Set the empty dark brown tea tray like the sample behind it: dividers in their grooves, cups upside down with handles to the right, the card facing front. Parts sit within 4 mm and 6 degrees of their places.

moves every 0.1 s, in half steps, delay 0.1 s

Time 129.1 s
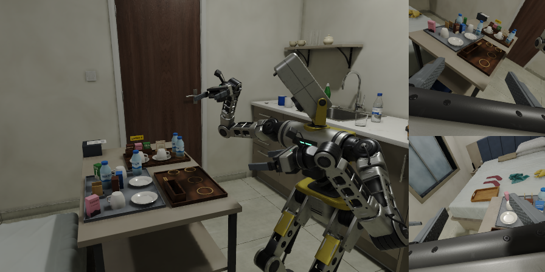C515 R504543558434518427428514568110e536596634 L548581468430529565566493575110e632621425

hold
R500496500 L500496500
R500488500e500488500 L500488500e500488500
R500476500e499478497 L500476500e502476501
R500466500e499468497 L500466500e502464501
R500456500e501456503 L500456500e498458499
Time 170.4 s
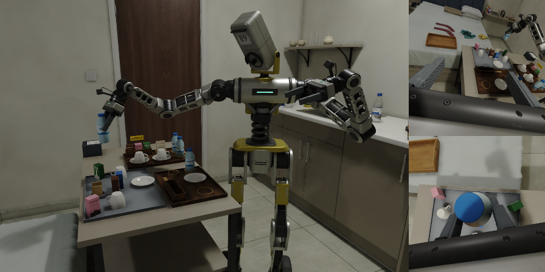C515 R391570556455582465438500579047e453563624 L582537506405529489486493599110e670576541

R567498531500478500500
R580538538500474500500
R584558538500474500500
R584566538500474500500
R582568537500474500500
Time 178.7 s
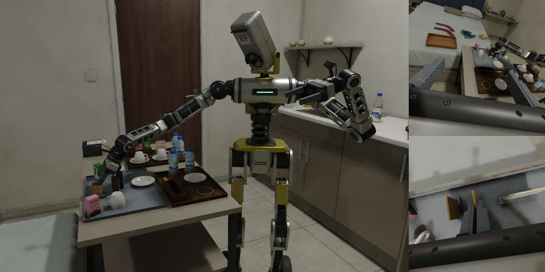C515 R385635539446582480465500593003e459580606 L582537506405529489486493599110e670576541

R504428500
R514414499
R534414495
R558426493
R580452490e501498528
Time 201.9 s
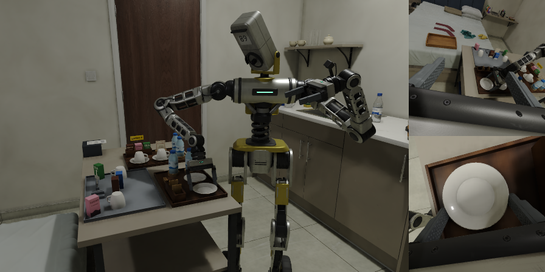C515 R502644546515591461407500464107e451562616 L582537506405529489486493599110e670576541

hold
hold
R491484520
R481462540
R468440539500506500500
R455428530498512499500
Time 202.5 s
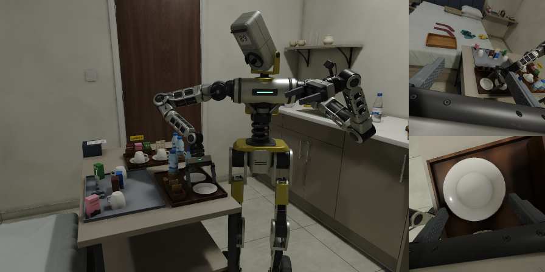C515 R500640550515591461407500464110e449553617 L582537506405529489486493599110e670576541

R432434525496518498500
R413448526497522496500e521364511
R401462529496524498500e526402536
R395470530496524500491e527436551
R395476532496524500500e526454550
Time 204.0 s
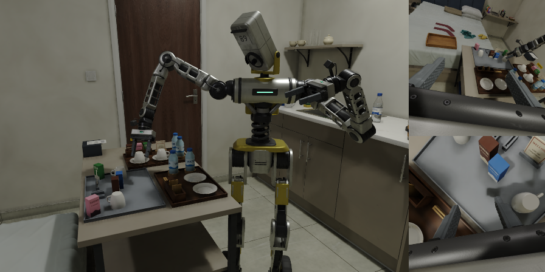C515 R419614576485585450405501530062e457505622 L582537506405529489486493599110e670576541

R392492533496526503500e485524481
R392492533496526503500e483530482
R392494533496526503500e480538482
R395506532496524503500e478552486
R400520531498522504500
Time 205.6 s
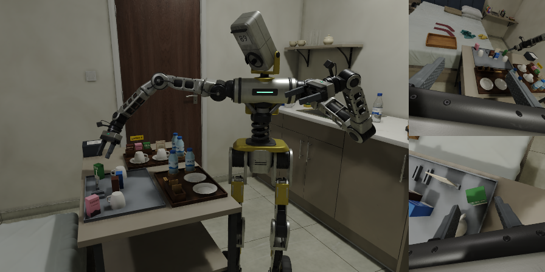C515 R374619589465582454421501561062e449528614 L582537506405529489486493599110e670576541

hold
Re500500484
R500502500e500502479
R495512493e497516485
R488524480e496532500
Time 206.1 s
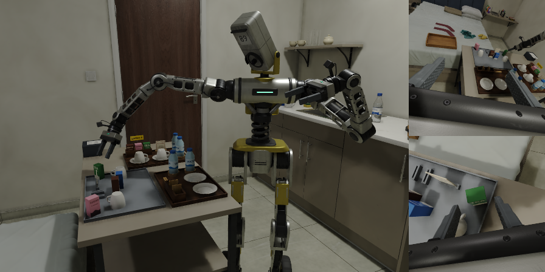C515 R374620589465582454421500561062e448529610 L582537506405529489486493599110e670576541

R487536477e495544513
R486536479e497550519 Le498500499
R486530484
R491524486500498500500
R491514491500500500500
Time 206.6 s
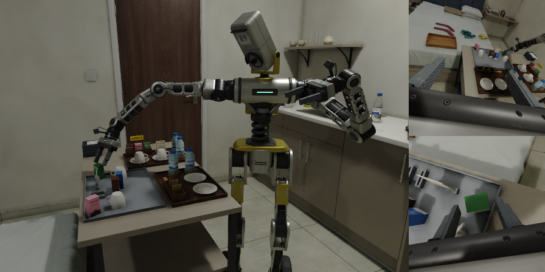C515 R371628584466582454421501561062e448542615 L582537506405529489486493599110e669577541

hold
R496500498499500502500
hold
R501500498500500500477
hold
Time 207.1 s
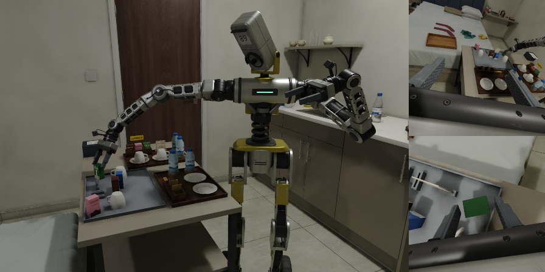C515 R370630583465582454421500561059e448544617 L582537506405529489486493599110e669577541

hold
hold
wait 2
R503490499
R504478497
R501468498
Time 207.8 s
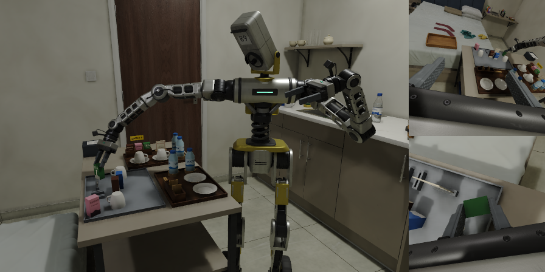C515 R370629583465582454421501561041e448543616 L582537506405529489486493599110e669577541

R505466498
R518456492500502500500e505436457
R531440485500506500500
R543434482500510500500
R565446476500512500500
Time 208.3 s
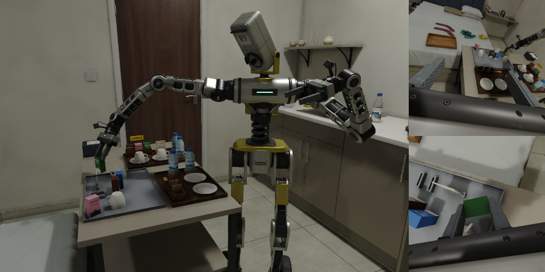C515 R374617581464582455422500562041e449526605 L582537506405529489486493599110e669577541

R585460468500514500500
R597468463501516498500
R593476466501516498500
R574486471501510498500e520462547
R556492480499506497500e516474508
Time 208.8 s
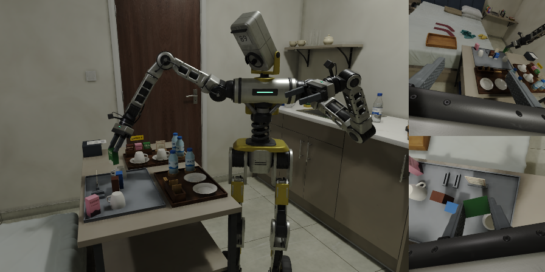C515 R395606573458582461432500573041e458502607 L583537506405529489486492599110e669577541

R546494481499506497500e519472460
R543494482500506500500e525472436
R553492476500508500500e535470417
R576490468500514500500e552466398
R589490466500516500500e559468407
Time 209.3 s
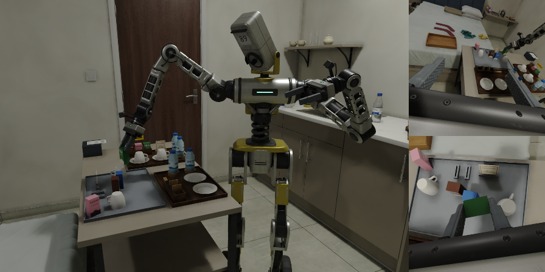C515 R411603567455582464438500578041e468492591 L582537506405529489486493599110e670576541

R579492470500514500500e544476451
R566492474498512499500e522478501
R565494476498510499500e509482525
R569494473500510500500e505486525
R572494471500512500500e502490517
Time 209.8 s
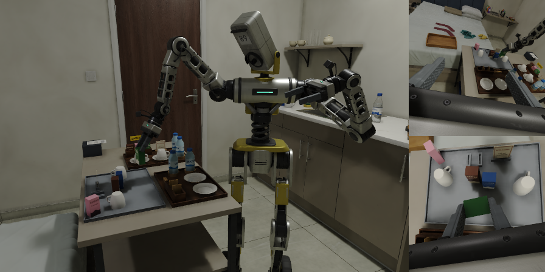C515 R432601559451582469447501585041e475487588 L582537506405529489486493599110e669577541

R579496470501514498500e502496505
R590496466501514498500e502500492
R595504467500516500500e492514480
R592518467500516500500e472540472
R576532472501512498500e453562473
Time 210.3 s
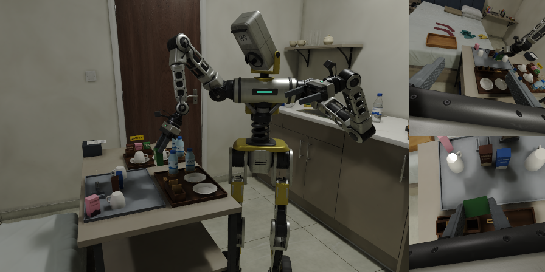C515 R456601550448582476459500591041e473490584 L583537506405529489486493599110e670577541

R550540479501508498500e449574477
R527534487e460562486
R512518495e480532496
hold
hold
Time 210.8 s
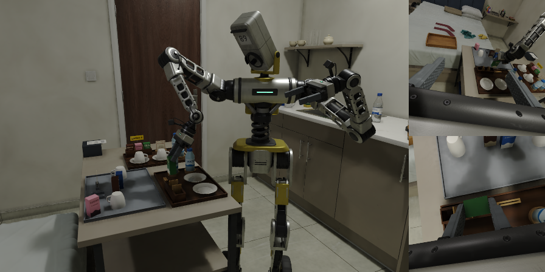C515 R466608546447582479463500593041e465502581 L582537506405529489486493599110e669577541

hold
R496512498e487520502
R496526495e474540502
R495536497e479544493
R498538499e489538483
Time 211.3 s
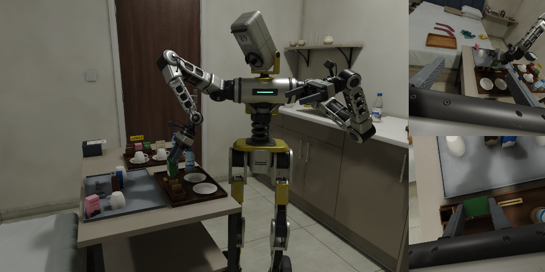C515 R465612545447582479463500593041e461508580 L582537506405529489486493599110e670576541

R500538500
R500540500
R500544500
R502546501
R503538499
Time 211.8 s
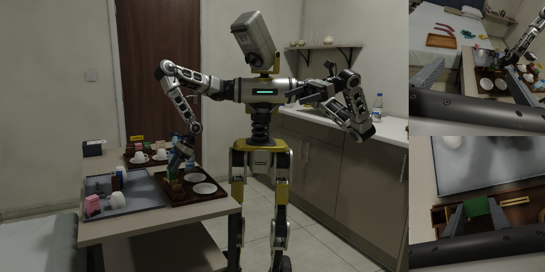C515 R465624545447582479463500593041e460518574 L582537506405529489486493599110e670576541

R500526500
R500512500
hold
hold
R500500500500502500517
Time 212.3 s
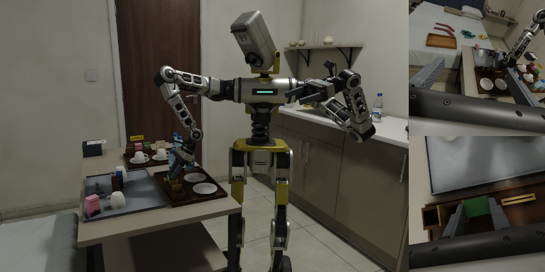C515 R465628545447582479463500593041e460521572 L582537506405529489486493599110e670576541

hold
hold
hold
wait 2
R513474505
R522448510499496502500
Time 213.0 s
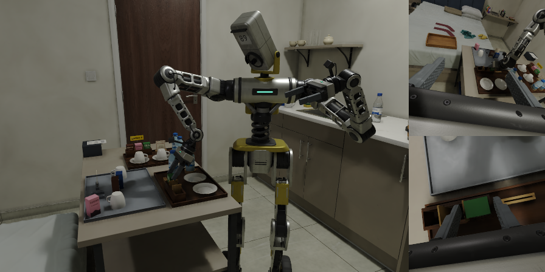C515 R466626546447582480464500593058e461520573 L582537506405529489486492599110e670576541

R505432507499486502500
R478430504498476504500
R457446500498468504500
R445470498498464504500
R438488497495462504500e499470561
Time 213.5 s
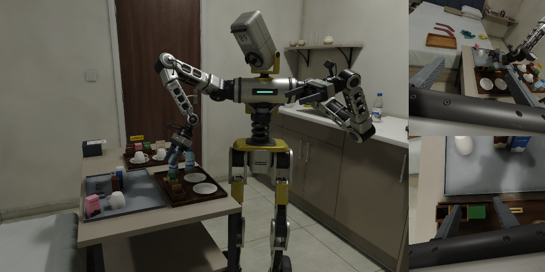C515 R461612547451581468446500584058e459507586 L582537506405529489486493599110e670576541

R437496498495462504497e500480552
R436498500497464505500
R436500500495464504496
R436500500495462504500
R438500501496462503500
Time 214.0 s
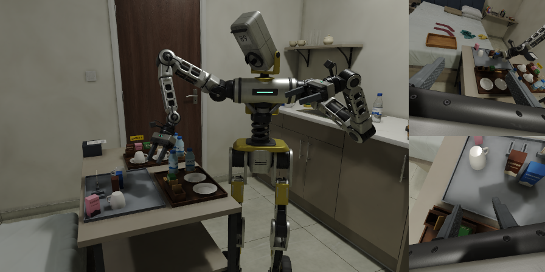C515 R442611546464577447418501557054e457503606 L582537506405529489486493599110e669577541

R438502501496462503500
R443502501496464503496
R454502501496472503500
R466500500496478503500
R470500500497482501500
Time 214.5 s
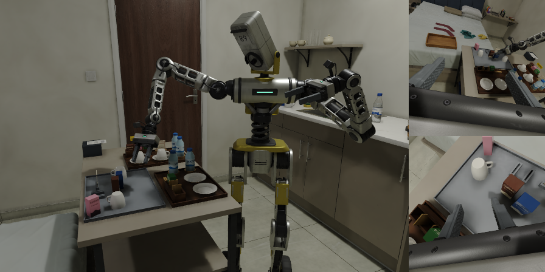C515 R429612547479575437405501533050e454512621 L582537506405529489486493599110e669577541

R470500500497482501500
R470502502497482501500
R468502501497482501500
R469502499497480501500
R467502498497478501500e495540504
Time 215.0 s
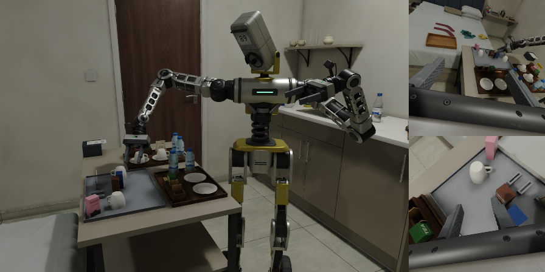C515 R421612547490574433401501515050e453527634 L582537506405529489486493599110e669577541

R457504500497474501500e490538485
R446506503496466500500e486540470
R442514503494464499500
R444522504494464499500
R452534504496470500500
